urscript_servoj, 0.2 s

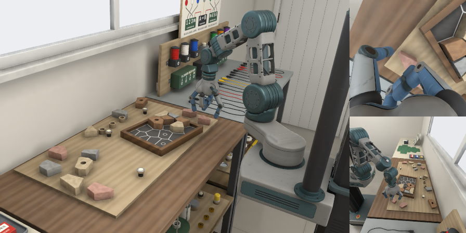R joints 40 -15 8 126 -1 45 -21, 463 -235 74, 1 0 -100, 100 -7 0, 91, tips 0 -56 158, -23 0 97, 0 54 157, 15 0 130. Torso joints 565. Base. Camera -81 1128 719, 41 -81 -42, -88 -48 6
servoj([0.6970, -0.2543, 0.1452, 2.2014, -0.0089, 0.7922, -0.3660])
rq_move(111)
set_thumb([0.000, -0.056, 0.158])
set_index([-0.023, 0.000, 0.097])
set_middle([0.000, 0.054, 0.157])
set_ring([0.015, 0.000, 0.130])
set_torso([0.565])
set_base([0.000, 0.000, 0.0000])

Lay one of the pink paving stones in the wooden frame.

servoj([0.6977, -0.2566, 0.1468, 2.2038, 0.0014, 0.7886, -0.3747])
rq_move(110)
set_index([-0.023, 0.000, 0.099])
set_middle([0.000, 0.053, 0.158])
set_ring([0.017, 0.000, 0.127])
set_base([0.000, 0.000, -0.0005])
